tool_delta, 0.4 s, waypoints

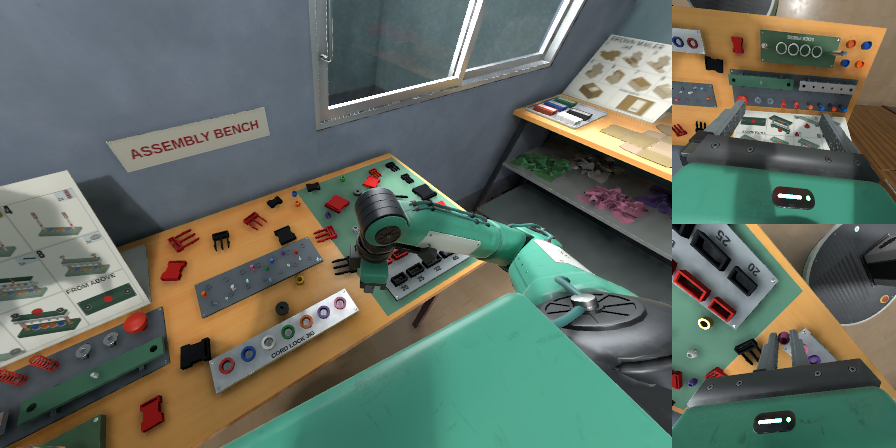R 73 499 284, 1 100 0, -8 0 -100, 18. L -503 284 55, 0 100 -1, -91 0 -42, 110. Base. Camera 571, 0 74 68, 100 0 0

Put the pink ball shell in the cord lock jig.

R446525515499499501498 L500501501 B500500500
